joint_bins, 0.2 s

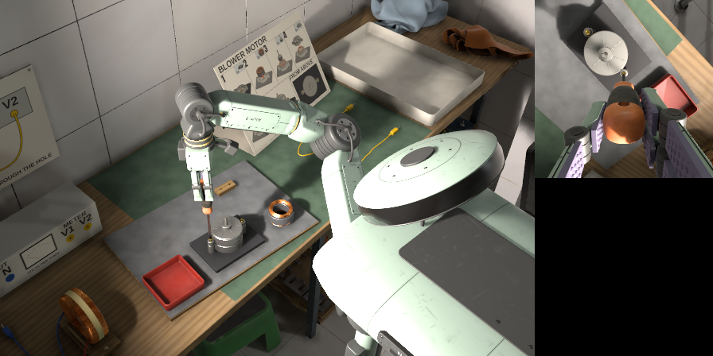R joints 38 113 -60 96 -60 115 -158, 633 114 1109, -2 -1 -100, -75 66 1, 31. Torso joints 613. Base. Camera -247 676 2148, 54 -47 -70, -65 -76 0

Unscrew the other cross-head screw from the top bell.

137 142 117 127 140 115 197 46 127 128 128 128
